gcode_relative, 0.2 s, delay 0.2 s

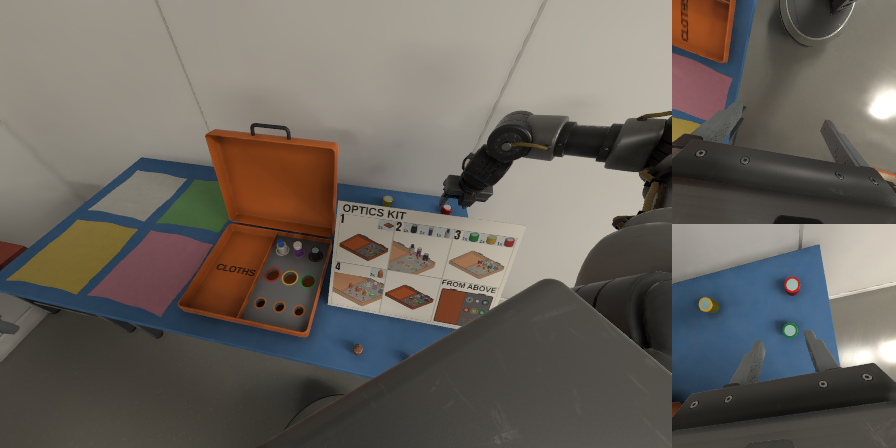R 459 -594 151, 30 -23 -93, -60 -80 0, 56. L 360 339 345, 0 0 -100, -87 50 0, 110. Base. Head -26 49. Camera 120 -34 681, 59 -29 -75, -43 -90 0

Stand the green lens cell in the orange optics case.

T1 G91 G1 X-1.3 Y0.4 Z-24.6 A0.2 B0.4 C-0.1 S56.0
